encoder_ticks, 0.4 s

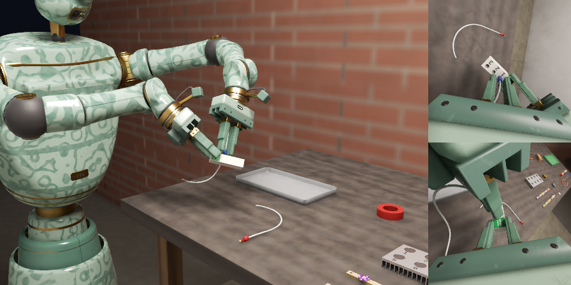R joints 94 9 -86 93 61 -85 -129, 613 84 146, 70 29 -65, 68 -53 50, 24. L joints -62 143 68 86 -72 55 11, 623 116 155, 21 -55 -81, -22 -83 51, 17. Torso joints 235. Camera 1296 -704 436, -64 73 -24, 76 65 -1
3119,2147,1074,3111,2746,1084,582,24,1341,3670,2827,3023,1229,2671,2179,17,235

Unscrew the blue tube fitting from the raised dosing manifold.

3121,2148,1075,3114,2749,1081,583,0,1347,3670,2819,3027,1235,2661,1588,17,233
